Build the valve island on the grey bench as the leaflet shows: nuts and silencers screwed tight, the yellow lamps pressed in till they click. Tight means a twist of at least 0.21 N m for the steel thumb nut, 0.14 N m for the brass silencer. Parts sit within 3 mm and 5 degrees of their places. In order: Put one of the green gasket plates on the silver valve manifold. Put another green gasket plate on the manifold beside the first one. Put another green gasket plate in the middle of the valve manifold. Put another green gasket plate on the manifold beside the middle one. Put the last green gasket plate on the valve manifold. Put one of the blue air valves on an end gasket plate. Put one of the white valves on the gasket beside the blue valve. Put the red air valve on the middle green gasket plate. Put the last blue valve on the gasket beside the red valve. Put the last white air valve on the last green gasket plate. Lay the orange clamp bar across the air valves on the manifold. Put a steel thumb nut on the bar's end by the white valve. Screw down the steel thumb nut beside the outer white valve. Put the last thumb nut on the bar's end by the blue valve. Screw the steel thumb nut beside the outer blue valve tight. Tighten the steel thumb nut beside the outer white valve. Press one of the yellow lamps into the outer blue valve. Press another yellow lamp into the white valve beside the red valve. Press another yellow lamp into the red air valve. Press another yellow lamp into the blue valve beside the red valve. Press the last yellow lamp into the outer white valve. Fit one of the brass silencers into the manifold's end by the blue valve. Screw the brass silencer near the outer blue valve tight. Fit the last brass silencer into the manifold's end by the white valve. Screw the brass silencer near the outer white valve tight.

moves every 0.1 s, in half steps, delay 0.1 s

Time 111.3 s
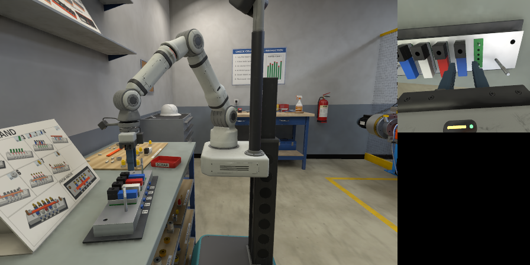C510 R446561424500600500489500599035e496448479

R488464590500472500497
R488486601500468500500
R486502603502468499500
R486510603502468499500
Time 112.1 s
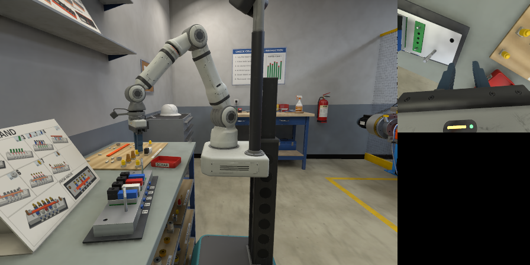C510 R440557466500600500446500584033e501437501

R485514604502468499500
R486516603503468500500
R486516603501466502500
R486514603501466502500
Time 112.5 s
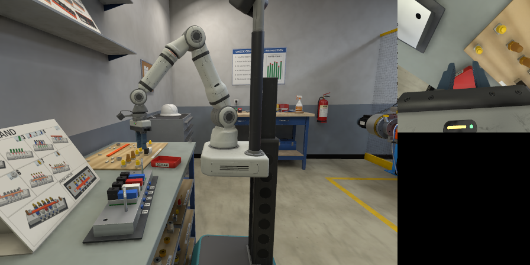C510 R437561488501600500427500569033e499436510

R486514603501468502500
R485514601503468500500
R485514604502466499500
R485516604500466500500
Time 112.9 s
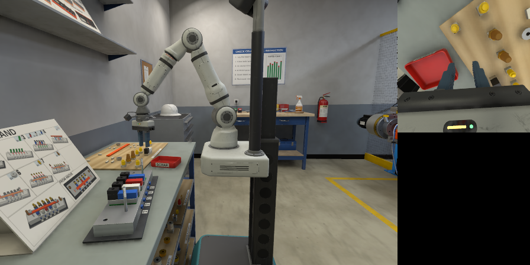C510 R434564510501600500413501549033e497436518

R485516604501468502500
R485514601503468500500
R485514598503468500500
R485514593501470502500
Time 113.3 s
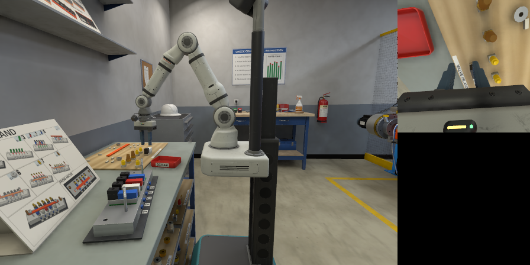C510 R431567533501600500403501526033e493438527

R489510576501476502500
R492508552503484500500
R494504529502490499500
R498502513500496500500
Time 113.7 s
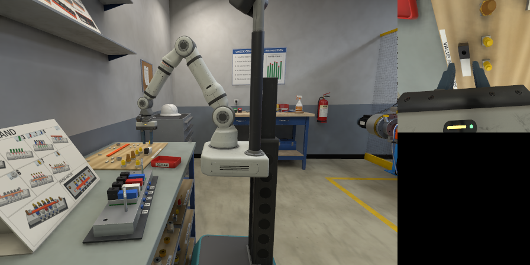C510 R428569547501600500401501510033e489440534

R500500503
hold
hold
hold
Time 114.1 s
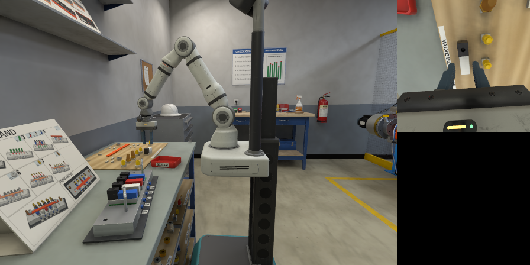C510 R428570548501600500400501509033e489441535

R500520500
R498540501500498500500
R497548500
R500542500
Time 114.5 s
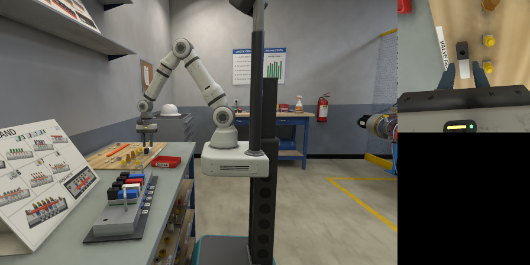C510 R428575548501600500400501509033e486443536

R502530499
R500522500
hold
hold
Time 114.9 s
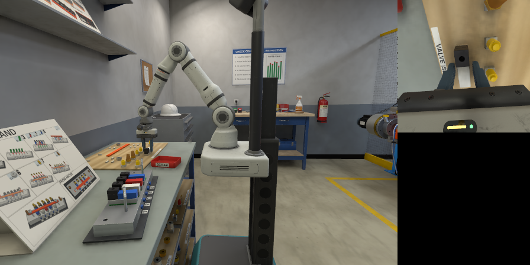C510 R428582548501600500400501508033e481446537

hold
R500500500500500500477
hold
hold
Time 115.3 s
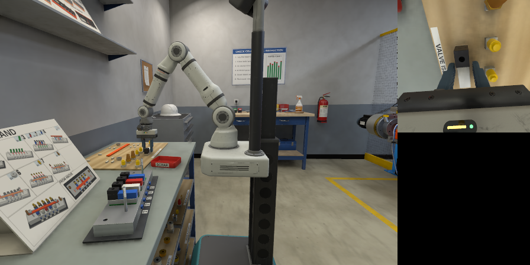C510 R428582548501600500400501508033e481446537

hold
hold
hold
R501494502
R501486502
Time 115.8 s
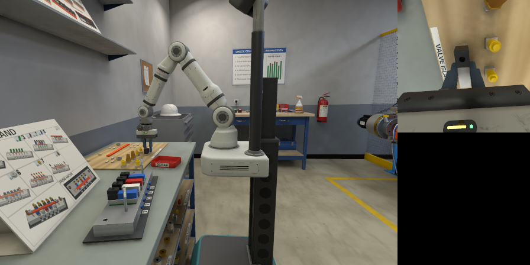C510 R428582548501600500400501508022e481446537

R500474500
R500466500
R500462500
R500466500
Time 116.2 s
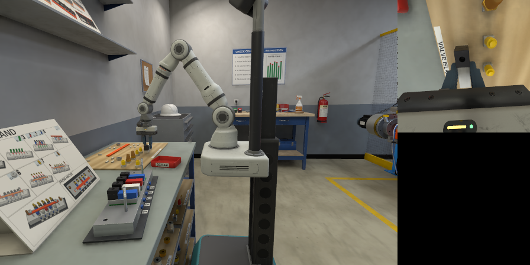C510 R428576548501600500400500508022e484444536

R500474500
hold
hold
hold
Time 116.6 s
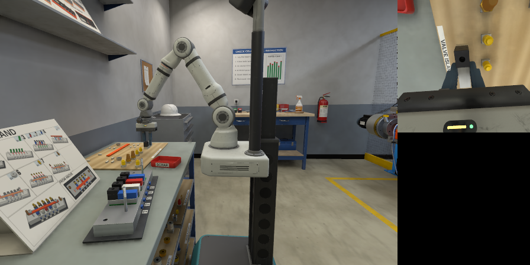C510 R428572548501600500400501508022e487442535

R503478482500506500500
R506460458500514500500
R513460427500524500500
R515470405500532500500
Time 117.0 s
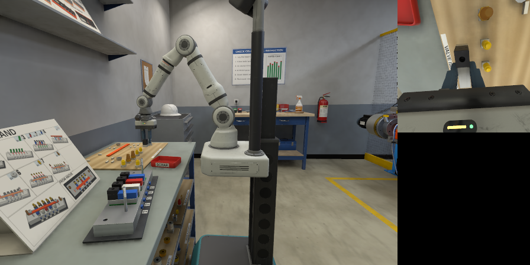C510 R429566542500600500401500516022e491440533

R514476395500536500500
R517480392499538498500
R519480391499540498500
R516480390497540500500
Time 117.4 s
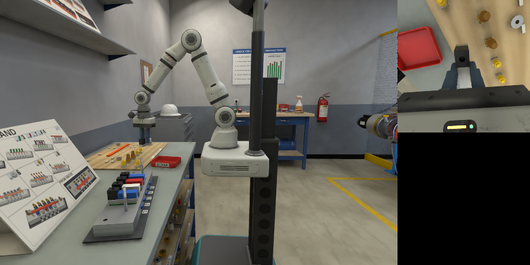C510 R432561519501600501409500542022e497436524

R516480390498538501500
R516480390500538500500
R516480390499538498500
R514480389497538500500
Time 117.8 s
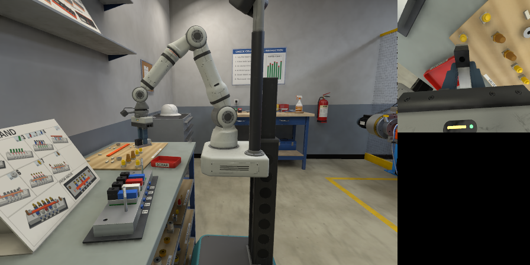C510 R436557496500600501425499566022e502435515

R516480390497538500500
R514480389499538498500
R514480389499538498500
R514482389500538500500
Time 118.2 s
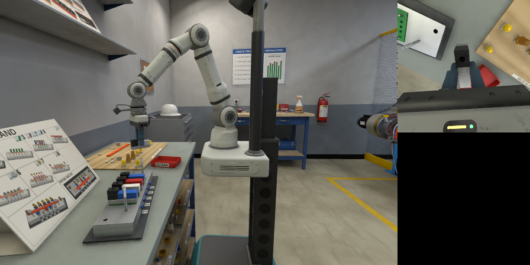C510 R439553472501600501446499584022e503435507

R516484390498538501500
R514488389497538500500
R514506392499538498500
R514528397499536498500
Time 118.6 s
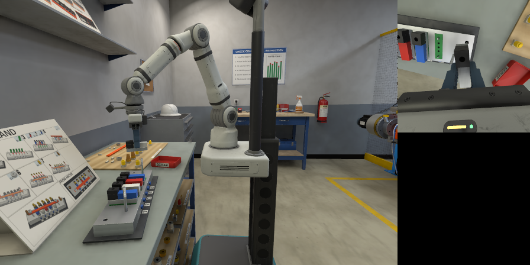C510 R443550448500600501472499596022e503437498

R510556420498528501500
R506572447498518501500
R503568473499510498500
R502548490
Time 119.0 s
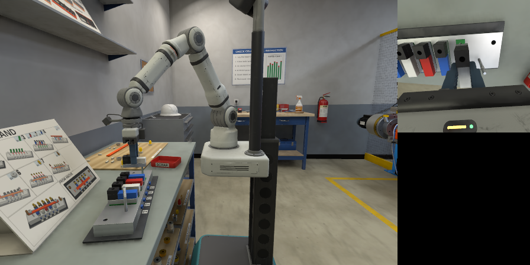C510 R445563433500600501490499599022e498444486

R502524499
hold
hold
R498498501
hold
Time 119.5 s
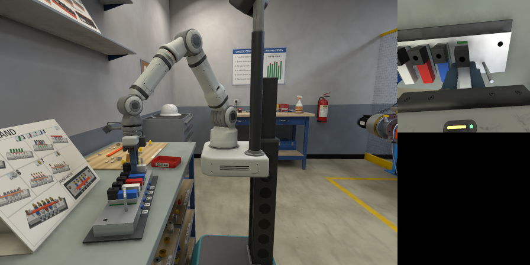C510 R446567432501600500491500600022e495447483

hold
R500508500
R498516501
R498518501501502502500
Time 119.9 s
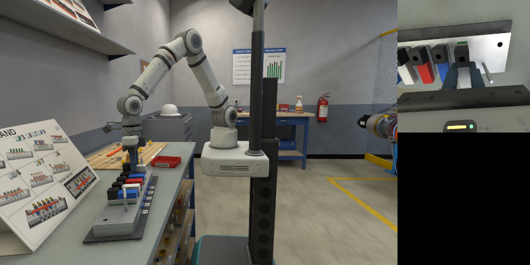C510 R445568433501600500491500600022e495447482

R500516500
R502516499
R500516500
R500510500
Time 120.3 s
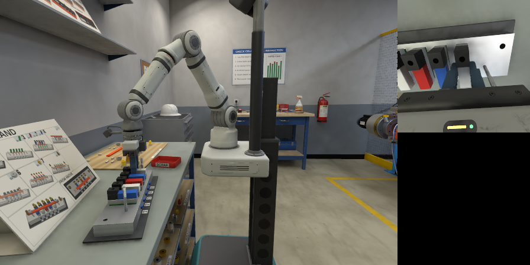C510 R445572433500600501492499600022e493449481

R500504500
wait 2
R500504500500500500515
R500504500500500500509
hold
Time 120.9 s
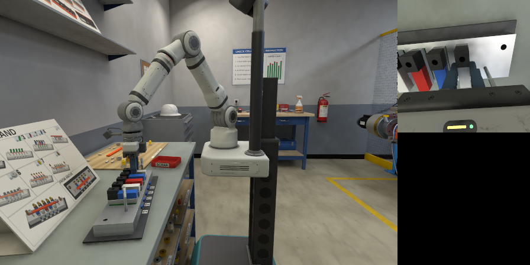C510 R445573433500600501492499600022e493449480

hold
hold
hold
R500488500
R500466500
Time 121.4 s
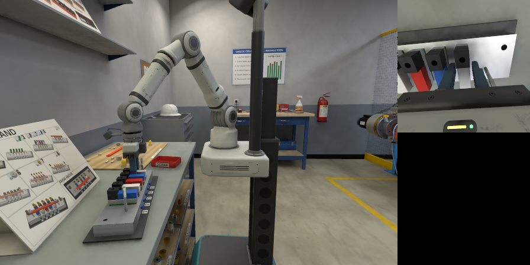C510 R445573433500600501492499600031e493450480

R497442508500496500500
R490428525500494500500
R480438550500488500500
R468462579500480500500
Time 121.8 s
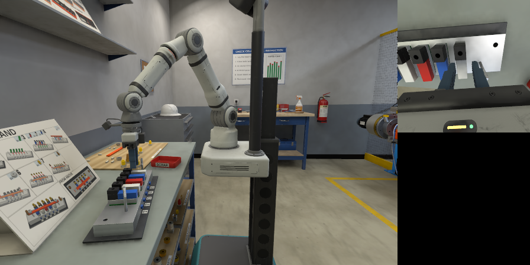C510 R444563435500600501489499599031e496445485

R461484595500476500500
R459498602500476500500
R459506602500474500500
R458510604502474499500
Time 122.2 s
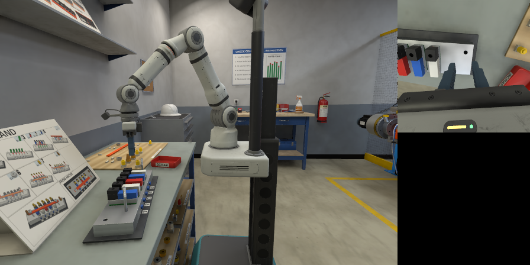C510 R436557454500600500473500596031e497441496

R456508602502474499500
R458508604501474502500
R459508602501474502500
R458508601501474502500
